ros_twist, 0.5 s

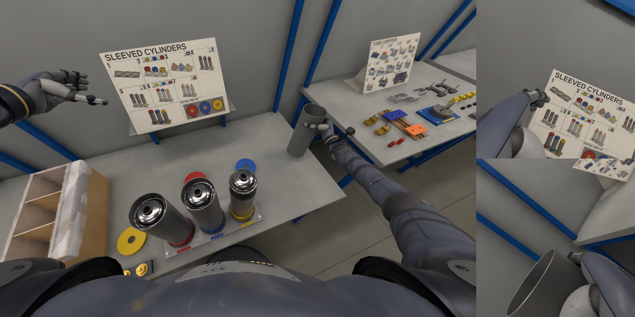R 728 -353 984, 64 77 0, 77 -64 -1, 96, tips 16 -10 123, 19 110 121, 2 107 126, -14 108 121, -30 109 99. L 504 361 1274, 61 -62 -50, -71 -70 0, 96, tips 15 28 114, 21 -121 114, 4 -122 115, -12 -123 112, -29 -118 91. Base. Head 0 55. Camera 126 -2 1505, 57 0 -82, 0 -100 0

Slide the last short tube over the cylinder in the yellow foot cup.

right_twist: {linear: {x: -0.006, y: 0.014, z: 0.103}, angular: {x: -0.02, y: 0.00, z: 0.11}}
right_gripper: {position: 0.088}
right_thumb: {thumb_x: 0.000, thumb_y: 0.000, thumb_z: 0.000}
right_index: {index_x: 0.000, index_y: 0.000, index_z: 0.000}
right_middle: {middle_x: 0.000, middle_y: 0.000, middle_z: 0.000}
right_ring: {ring_x: 0.000, ring_y: 0.000, ring_z: 0.000}
right_little: {little_x: 0.000, little_y: 0.000, little_z: 0.000}
left_twist: {linear: {x: 0.000, y: 0.000, z: 0.000}, angular: {x: 0.00, y: 0.00, z: 0.00}}
left_gripper: {position: 0.096}
left_thumb: {thumb_x: 0.000, thumb_y: 0.000, thumb_z: 0.000}
left_index: {index_x: 0.000, index_y: 0.000, index_z: 0.000}
left_middle: {middle_x: 0.000, middle_y: 0.000, middle_z: 0.000}
left_ring: {ring_x: 0.000, ring_y: 0.000, ring_z: 0.000}
left_little: {little_x: 0.000, little_y: 0.000, little_z: 0.000}
cmd_vel: {linear: {x: 0.000, y: 0.000}, angular: {z: 0.000}}
head: {pan: 0.00, tilt: 0.00}
